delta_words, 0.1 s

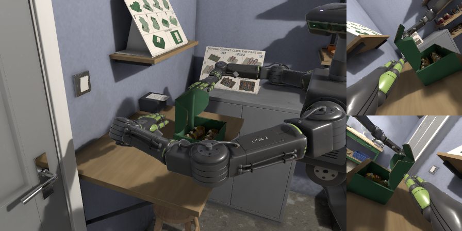R 163 484 1273, -25 88 -40, -58 -47 -67, 29, tips 56 104 74, 27 143 97, 4 153 102, -18 145 98, -40 123 85. L -63 493 880, 20 89 41, -27 46 -85, 30, tips 55 -104 74, 27 -143 97, 4 -154 102, -18 -145 98, -40 -123 85. Base. Camera 1515, 1 41 91, 100 -1 0

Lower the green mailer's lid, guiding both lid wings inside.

R left 9 down 1 near 10 ccw 1 tipright 1t500500500m500499500r501500501 L right 9 away 12 tipaway 0 close 1t500500500i500500501m500501500r500501499l501500500 B500500500
